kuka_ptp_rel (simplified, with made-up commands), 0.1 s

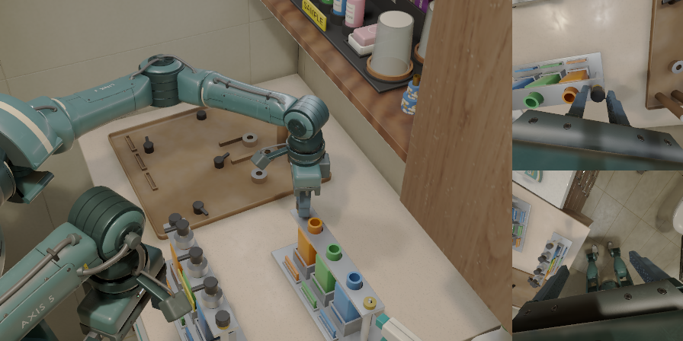R joints 119 15 -92 87 118 -97 74, 416 -9 353, 0 0 -100, 0 -100 0, 110. L joints 66 71 -61 83 82 -95 -144, 458 487 142, 0 0 -100, -44 90 0, 33. Torso joints 464. Base. Camera 750 -380 1063, -30 67 -67, 92 39 -2

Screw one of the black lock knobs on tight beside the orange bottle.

L: PTP_REL {A1 -0.48, A2 -0.08, A3 0.68, A4 -0.01, A5 -0.18, A6 -0.17, A7 11.56}
